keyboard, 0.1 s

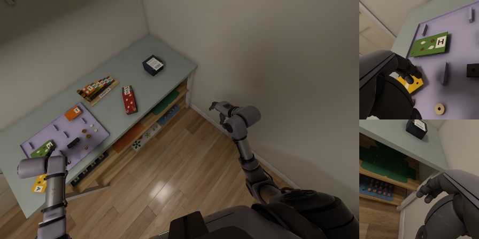R 213 638 271, 0 100 0, -44 0 90, 88, tips 15 -4 125, 25 98 125, 5 99 125, -11 40 66, -27 37 59. L -676 706 16, 1 100 -1, 100 -2 -7, 86, tips 15 4 124, 25 -97 125, 5 -98 125, -11 -40 66, -27 -38 59. Base. Head -17 69. Camera 784, 0 93 36, 100 0 0

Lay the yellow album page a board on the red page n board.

L> a18 f2 s17 q2
